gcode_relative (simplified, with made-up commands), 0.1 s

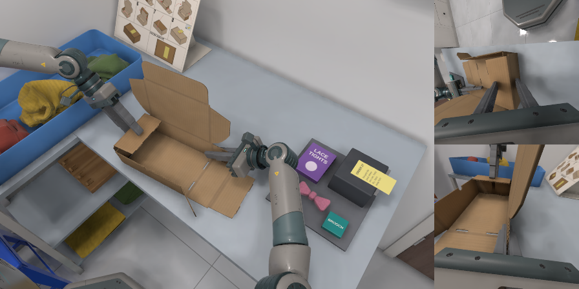R 677 -98 19, -5 87 -50, 100 4 -4, 3. L 587 129 79, 4 -58 -81, -3 81 -58, 50. Base. Camera 230 -439 828, 49 34 -81, 54 -84 -3

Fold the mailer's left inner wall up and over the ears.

T1 G91 G1 X0.0 Y0.0 Z0.0 A0.0 B0.0 C0.0 S0.0
T2 G91 G1 X-1.2 Y-1.3 Z-0.3 A1.8 B-1.0 C0.8 S36.4
